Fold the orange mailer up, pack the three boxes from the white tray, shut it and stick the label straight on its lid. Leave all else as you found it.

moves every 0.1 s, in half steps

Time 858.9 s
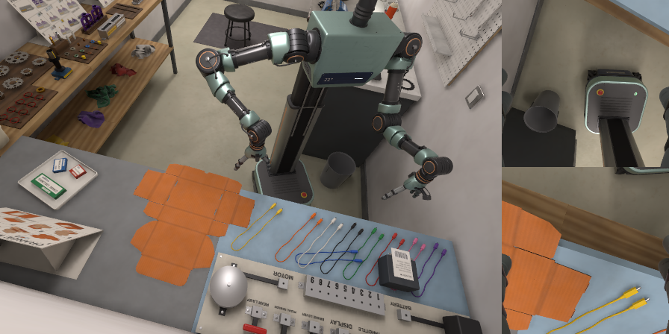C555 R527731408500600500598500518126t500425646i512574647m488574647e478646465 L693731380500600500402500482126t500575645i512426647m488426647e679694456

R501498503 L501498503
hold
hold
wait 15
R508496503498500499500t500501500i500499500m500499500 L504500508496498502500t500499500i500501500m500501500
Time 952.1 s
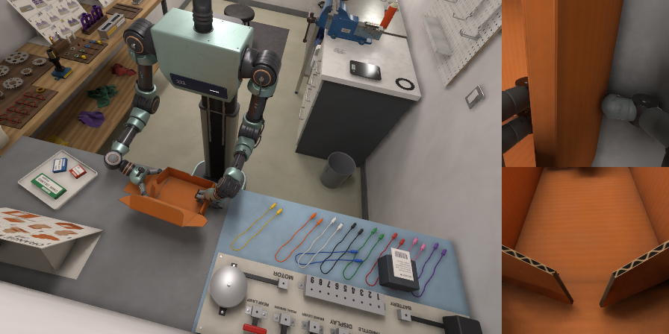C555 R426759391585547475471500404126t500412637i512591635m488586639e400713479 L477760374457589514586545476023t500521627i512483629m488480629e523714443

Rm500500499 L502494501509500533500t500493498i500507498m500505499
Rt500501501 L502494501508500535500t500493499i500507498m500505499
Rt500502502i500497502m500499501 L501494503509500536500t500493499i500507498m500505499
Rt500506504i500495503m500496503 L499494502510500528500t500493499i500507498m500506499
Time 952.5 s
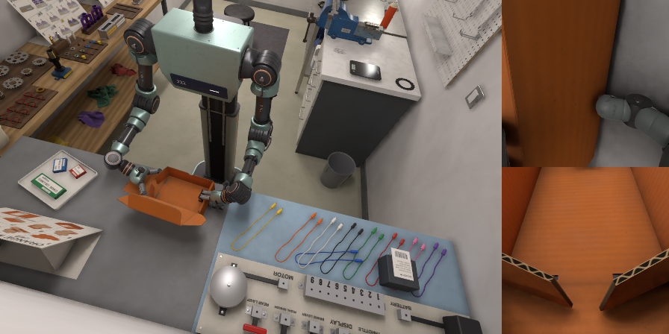C555 R426759391584547474471500404126t500411636i512592635m488587638e399712479 L477759374439577519574564480015t500517626i512486630m488484629e535713440

Rt500508505i500493504m500495503 L498496503506500516500t500492498i500509496m500507497
Rt500506503i500495503m500497502 L496500502501500503500i500511495m500509496
Rt500504502i500496502m500498501 L495502504497498491500i500511494m500509495
Rt500503502i500497502m500499501 L495504504494498484500t500491497m500509495
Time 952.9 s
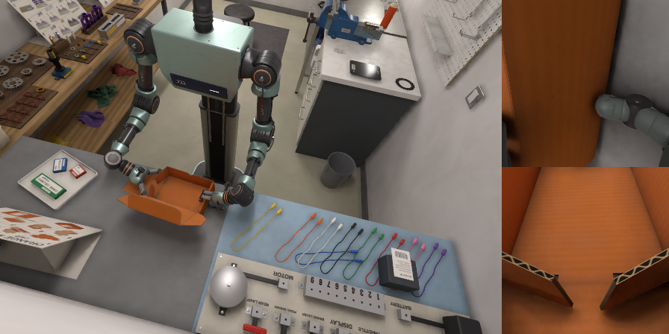C555 R426759391585547475471500404126t500412637i512591635m488586639e399712479 L477759374437575519573566480014t500517627i512486631m488484630e535713440

Rt500502501m500499500 L496504502494500481500
Rt500501501i500498501 L498502503494500484500t500490496i500510494m500509495
Rm500499500 L499500502497500491500t500488495i500512493m500510495
Ri500498501m500500501 Lt500487494i500512493m500510495
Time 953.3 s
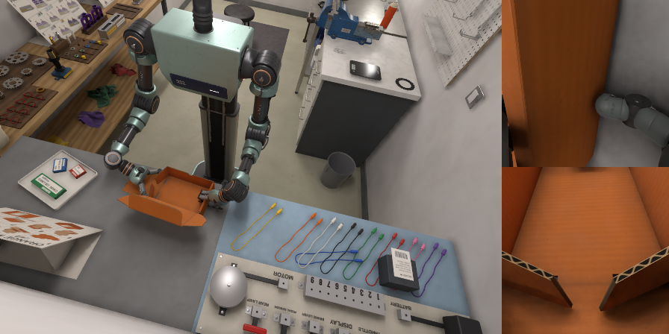C555 R426759391585547475471500404126t500410636i512591635m488586639e400713479 L477760374446583516580556478012t500516628i512488630m488486629e530714442

Ri500499501m500501500
Lt500485493i500513493m500511495
hold
hold
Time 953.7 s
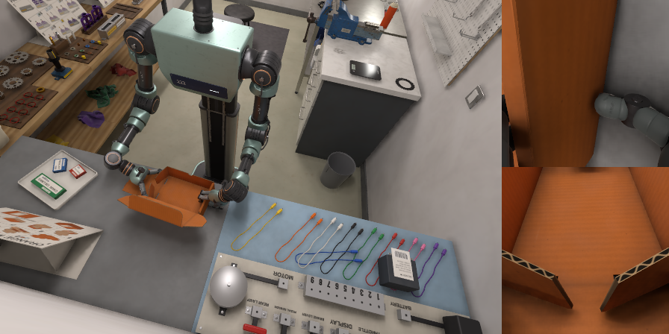C555 R426759391585547475471500404126t500410636i512592635m488587638e400713479 L477760374447583517580556478011t500516628i512488630m488487629e530714441

R498500503t500506503i500493504m500495502 L497500501483502500500
R497500505t500513507i500487507m500489505 L497502501465502498500m500511493
R494500505t500522509i500481509m500482507 L496504502452502503500t500486492
R494498505t500523510i500480510m500482508 L495504504447500514500t500488493m500510494
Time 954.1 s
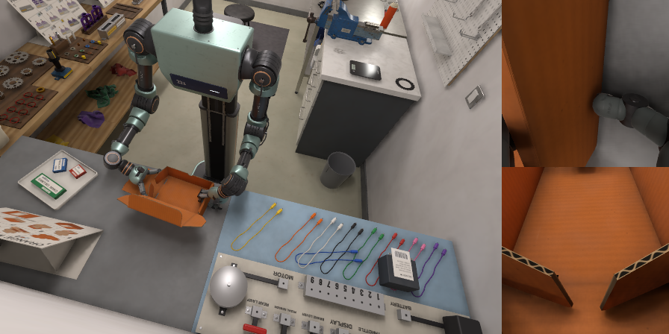C555 R425759391585547474471500404126t500413638i512590636m488585639e399712480 L477760374447585501580550466009t500514628i512488630m488487630e529714450

R495498504i500482509 L493504503446500519500t500489494
R496498502m500482508 L493506500446500519500
Ri500485507m500482507 L494510498449500518500t500490496i500512493
Rt500515507i500489506m500486506 L494516498451502518500t500488494i500511494m500508494
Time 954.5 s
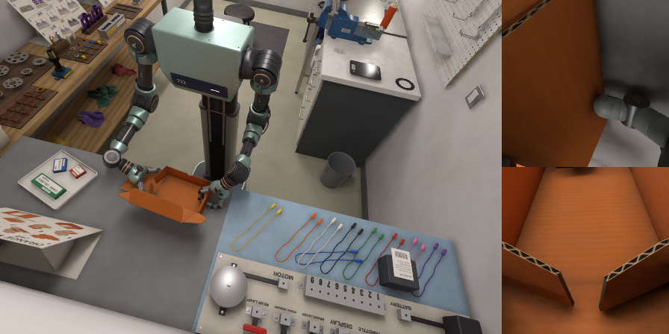C555 R424759392584547473470500405126t500414639i512587637m488585640e398712480 L475759373440575472576543451009t500515627i512489630m488489630e531712465

Rt500505502i500497502m500496502 L496522499465504515500m500507495
Rt500499499i500501499m500501499 L499528502t500490495i500508496m500505496
Rt500498498i500503498m500503498 L501532503t500497499i500503499m500502499
L499534504t500501500i500499500m500499500
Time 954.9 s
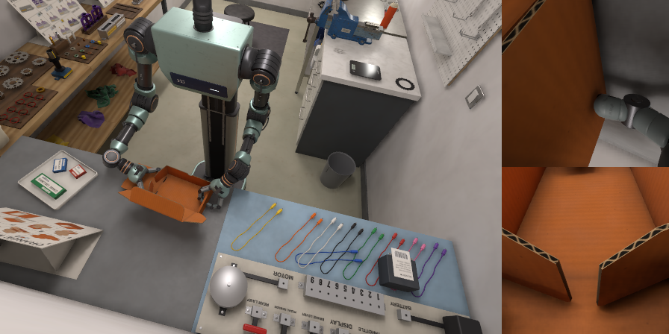C555 R424759392584547474470500404126t500412637i512588637m488586639e398712480 L475758372439570463576539448009t500515627i512489629m488489630e532711469

Ri500502499 L499534504489508509500t500503500i500498500m500498500
Ri500498501 Lt500504501i500497500m500496500
Lt500504501
R502500497 Lt500502501
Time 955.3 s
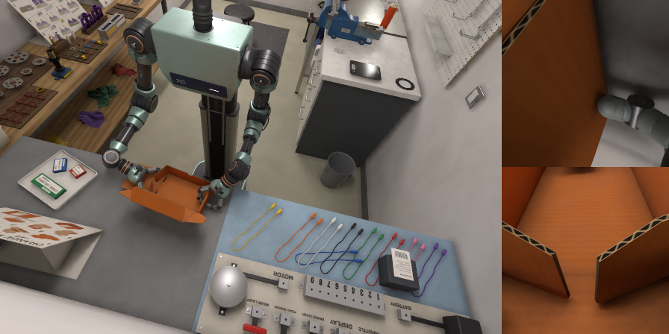C555 R423759392585547474471500404126t500412636i512588637m488587638e398712480 L474759372437569463575540447017t500519627i512484630m488486630e532711469

Ri500499501 Lt500499500
Rt500501501m500499500 Lt500499500
hold
Li500503499
R503500495m500500501 Li500504499
R503500492
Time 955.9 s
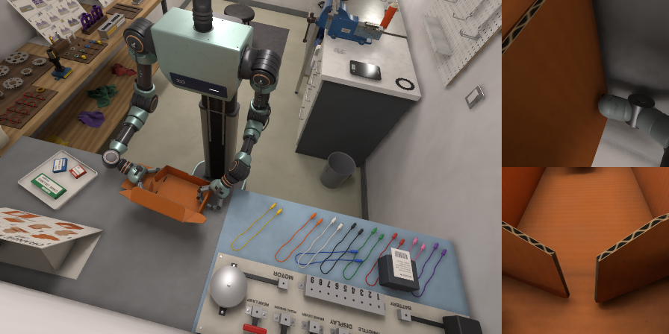C555 R423759392585547474471500404126t500412637i512587638m488587638e398712479 L474759372437568463575540447018t500519628i512483630m488485630e532711469

Li500504499
R505500493 Li500504499
Li500504499
Rm500498500 Li500504499
Li500504499
L504534505i500504499
L504536505
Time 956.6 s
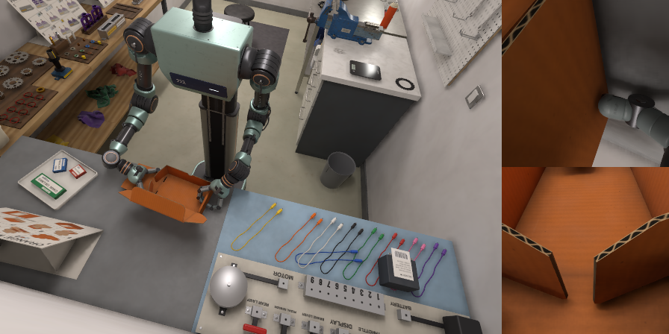C555 R424759391585547474471500404126t500411636i512587638m488586638e398712479 L474759372437568463575540447017t500519628i512484629m488485630e532711469

Rt500502501
Rt500503502 L504532505t500506500i500496500m500492500
Rm500500501 L504520505t500508502i500491501m500490501
L502506504i500490501
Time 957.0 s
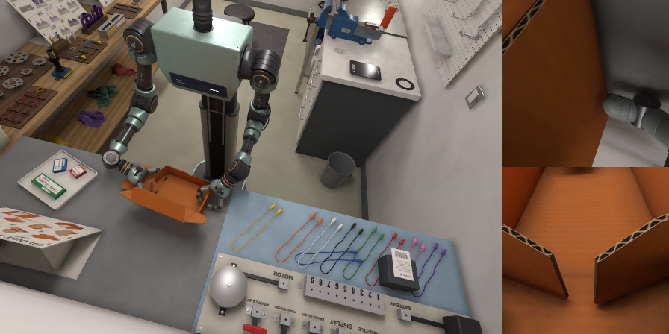C555 R424759391585547475471500404126t500411637i512587638m488587638e398712479 L475759372437569464575540447029t500524629i512478630m488478630e532711469

L503494502i500492500
L504486501493506507500i500494500m500497500
L507480500502508504500t500501500
Rt500501500 L508480498507508500500i500499501
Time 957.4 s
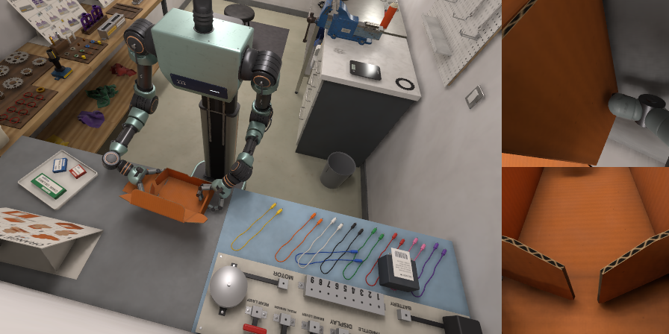C555 R424759391585547475471500404126t500413638i512587638m488587639e398712479 L476756372435568467572542444037t500527629i512471630m488474631e535711468

Rm500500499 Li500502501
Rt500500499 L503496499502502501500
Rt500499499 Li500502500
Rt500499500i500499501m500501500
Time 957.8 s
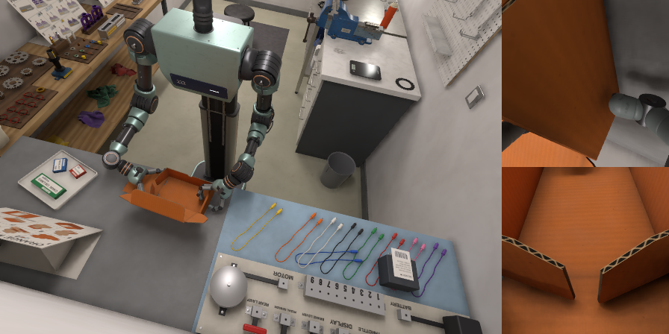C555 R424759391585547474471500404126t500413637i512587638m488586638e398712479 L476755371434568469571543444037t500527629i512473631m488474631e537711466

Rt500499500 L501496503506500499500
Ri500499500 L505482503518500495500
L509470501529498493500
L512466501534498489500
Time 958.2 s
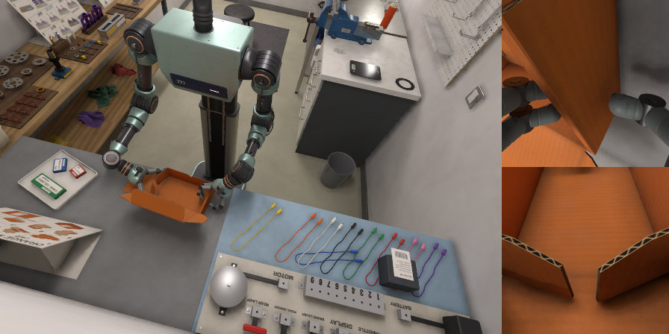C555 R424759391585547474471500404126t500412637i512586638m488587638e398712479 L477751372437574479573548451036t500527629i512474631m488474631e537712462

L512466504540492491500
Rt500498499i500501500m500501499 L509466511546476497500
Ri500502500 L506466516552460502500t500495500i500505500m500505500
L504468519557452503500
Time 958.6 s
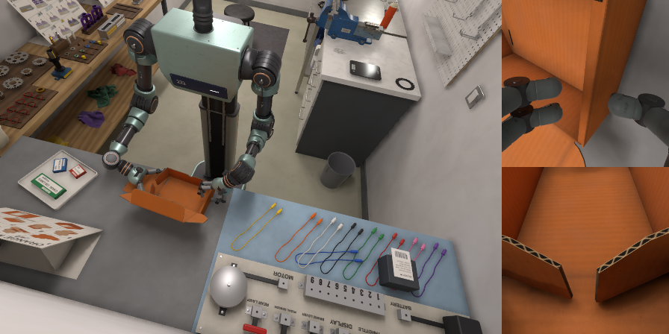C555 R424759391585547474471500404126t500411637i512587638m488588638e398712479 L478746374440580491579557477035t500527629i512474631m488474631e537713454

Rt500499499i500501499m500502499 L502470521558452504500i500505500
Rt500499499i500501499 L501480527557452505500t500499499i500502499m500501499
Rt500499499 L500488529555454504500t500502500i500501500m500501500
Ri500502499 L499492533557454503500t500500499i500503499m500502499
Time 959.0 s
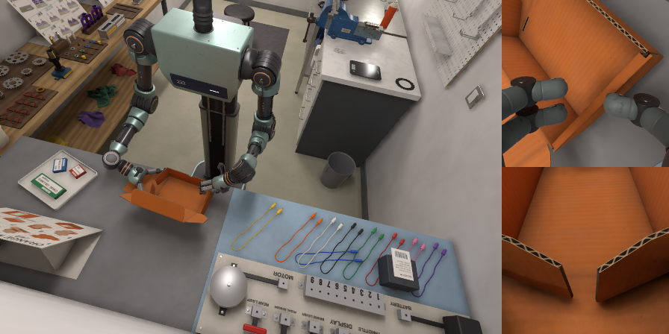C555 R424759391585547474471500404126t500410635i512589637m488589637e398712479 L479741380439579505575556534028t500524629i512479630m488478630e538713451

L498494535557452503500t500495498i500506498m500506498
L498496538555452504500t500499500i500501500m500501500
L497500537555452504500t500500501i500498501m500499501
L491508538555452504500
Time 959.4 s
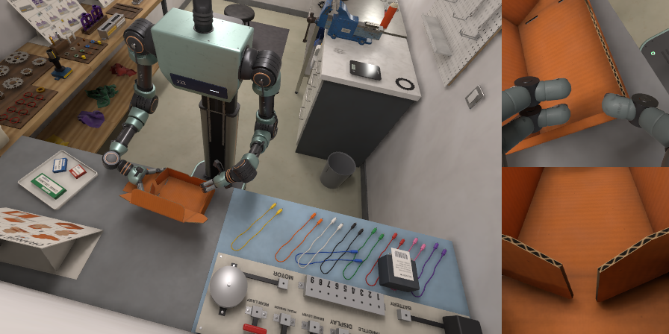C555 R424759391585547474471500404126t500409635i512590636m488590637e398712479 L478741387434574514556536575025t500522629i512480630m488480630e541713453

L484518540558452504500
L480524542558452504500i500499500
L477532537547460503500t500495500i500505500m500505500
L465548529526478501500
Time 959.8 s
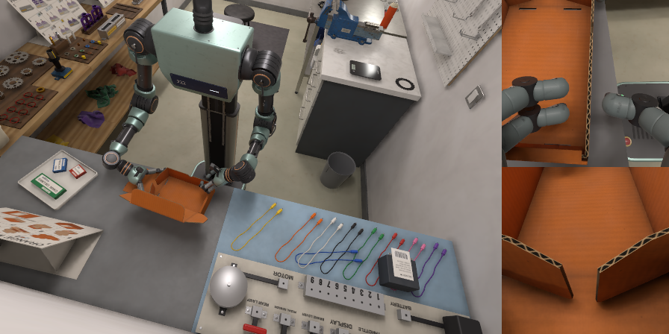C555 R424759391585547474471500404126t500409635i512590636m488590637e398712479 L474745394428567518530507595025t500522629i512480631m488480631e540712459

Rt500493494i500508495m500508495 L461550517t500495500i500505500m500505500
Rt500488490i500513492m500513492 L474532509t500497500i500505500m500505500
Lt500497500i500505500m500505500
L502500501i500505500m500505500
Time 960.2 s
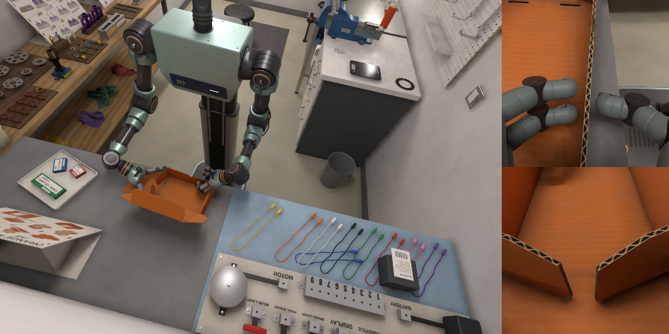C555 R424760391585547474471500404126t500399627i512601629m488602629e398712479 L468752396428567518528503596012t500516630i512487631m488487631e532712462

Rt500498498 Lt500497500i500505500m500505500
Lt500496500i500505500m500505500
L501498503t500496500i500505500m500505500
Lt500496500i500505500m500505500
